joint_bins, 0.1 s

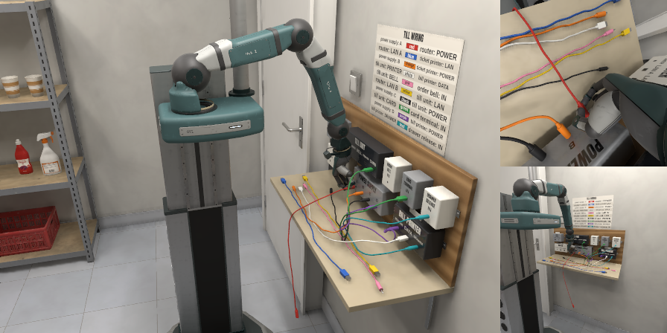R joints -93 69 90 7 -101, 67 536 954, 57 32 -75, -78 -5 -62, 1, tips 20 34 106, 20 56 108, 6 45 63. Torso joints 936. Base. Camera 1279 -109 1664, -89 20 -41, 23 97 -3

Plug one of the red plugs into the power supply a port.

128 128 127 129 128 0 128 128 128 128 128 128 128 128 128 128 128 128 128
